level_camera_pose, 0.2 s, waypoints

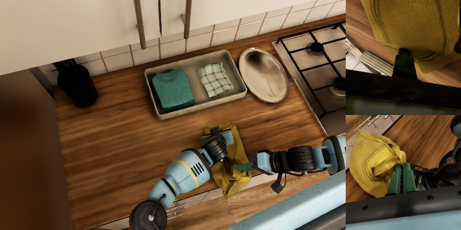R 240 924 226, -71 70 4, -70 -71 5, 2. L 198 1015 396, 27 76 59, -91 40 -10, 0. Base. Camera 1944, 0 91 42, 100 -1 0
R560731306429570504430429505002 L550754349527576559409540490000 B500500500

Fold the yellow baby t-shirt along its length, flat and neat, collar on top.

R560732306429570504430429505000 L548754350527576559409540490000 B501500500
